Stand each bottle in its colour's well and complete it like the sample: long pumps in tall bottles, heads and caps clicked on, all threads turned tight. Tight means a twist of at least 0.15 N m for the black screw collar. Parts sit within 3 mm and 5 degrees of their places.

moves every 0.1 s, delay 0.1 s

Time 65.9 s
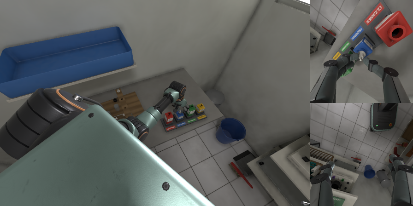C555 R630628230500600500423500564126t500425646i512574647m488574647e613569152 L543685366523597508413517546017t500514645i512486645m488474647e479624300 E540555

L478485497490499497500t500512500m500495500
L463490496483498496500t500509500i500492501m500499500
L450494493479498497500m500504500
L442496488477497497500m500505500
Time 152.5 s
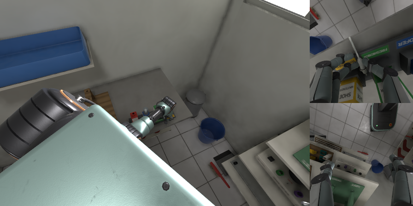C555 R630628230500600500423500564126t500425646i512574647m488574647e613569152 L518712364497599516400496509012t500510643i512473644m488488645e473627296 E540555

Li500502500
Lt500495498i500503500
hold
hold
L499488498
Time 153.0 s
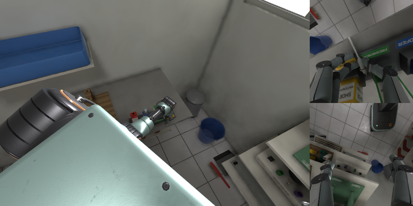C555 R630628230500600500423500564126t500425646i512574647m488574647e613569152 L518712364497599516400496509012t500510644i512474645m488487645e473627296 E540555

L500476496500500499500
L503470492499498498500
L504470487497494496500
L503463482495487495500
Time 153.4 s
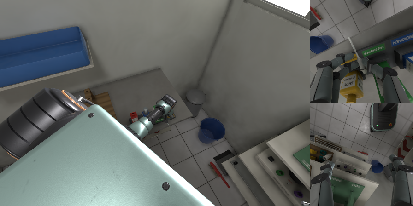C555 R630628229500600500423500564126t500425646i512574647m488574647e613569152 L518704362498599515400497508012t500509644i512474645m488487646e470628292 E540555

L498457480494481494500
L484456487495474495500
L468460500496470498500
L455466513498467501500
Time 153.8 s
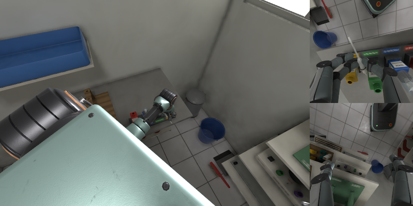C555 R630628230500600500423500564126t500425646i512574647m488574647e613569152 L517687355503600509402505482012t500509644i512474645m488487646e465630288 E540555

L449474521500466503500
L445482526500466504500
L445489528501466504500
L446499528501465504500
